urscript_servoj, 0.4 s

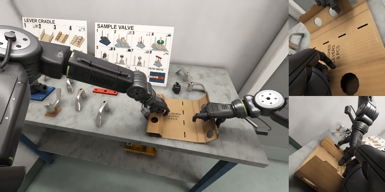R joints 76 61 -86 103 135 -53 -71, 462 -143 925, 0 34 -94, -1 94 34, 40, tips 13 3 97, 12 75 99, 5 36 62, -8 34 55, -18 33 50. L joints 110 29 -125 108 89 -33 19, 483 33 897, -5 11 -99, -51 85 12, 43, tips 12 -1 99, 12 -78 100, 5 -36 62, -9 -34 55, -18 -33 50. Torso joints 674. Base. Camera 134 15 1348, 71 14 -69, 20 -98 0
servoj([1.3286, 1.0661, -1.4955, 1.7912, 2.3477, -0.9183, -1.2347]) # right
rq_move(128) # right
set_thumb([0.013, 0.003, 0.097]) # right
set_index([0.012, 0.075, 0.099]) # right
set_middle([0.005, 0.036, 0.062]) # right
set_ring([-0.008, 0.034, 0.055]) # right
set_little([-0.018, 0.033, 0.050]) # right
servoj([1.9277, 0.5148, -2.1740, 1.8882, 1.5582, -0.5765, 0.3388]) # left
rq_move(119) # left
set_thumb([0.012, -0.001, 0.099]) # left
set_index([0.012, -0.078, 0.100]) # left
set_middle([0.005, -0.036, 0.062]) # left
set_ring([-0.009, -0.034, 0.055]) # left
set_little([-0.018, -0.033, 0.050]) # left
set_torso([0.674])
set_base([0.000, 0.000, 0.0000])

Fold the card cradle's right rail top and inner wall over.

servoj([1.3189, 1.0668, -1.4816, 1.7616, 2.3686, -0.9653, -1.2758]) # right
rq_move(135) # right
set_thumb([0.013, 0.005, 0.097]) # right
set_index([0.012, 0.076, 0.099]) # right
set_little([-0.017, 0.033, 0.049]) # right
servoj([1.9173, 0.5046, -2.1774, 1.8756, 1.5636, -0.5824, 0.3364]) # left
rq_move(165) # left
set_thumb([0.014, -0.005, 0.098]) # left
set_index([0.013, -0.075, 0.101]) # left
set_middle([0.005, -0.037, 0.063]) # left
set_little([-0.017, -0.033, 0.050]) # left
set_base([0.000, 0.000, -0.0003])
